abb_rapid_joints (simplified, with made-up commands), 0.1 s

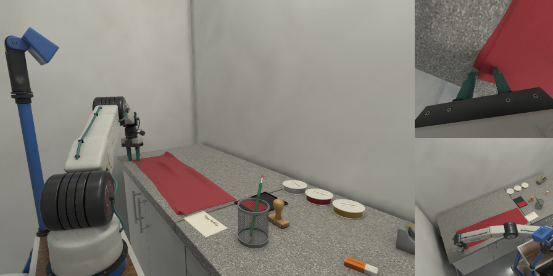R joints -69 61 45 -1 74 26, 538 731 15, 2 -2 -100, 68 -73 2, 40. Camera 222 -655 402, 49 85 -20, 86 -50 -3
MoveAbsJ [-68.6,61.3,45.1,-1.4,74.1,25.8], v10, fine, tool0;
g_MoveTo 40.0;

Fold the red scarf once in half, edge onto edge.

g_MoveTo 0.0;
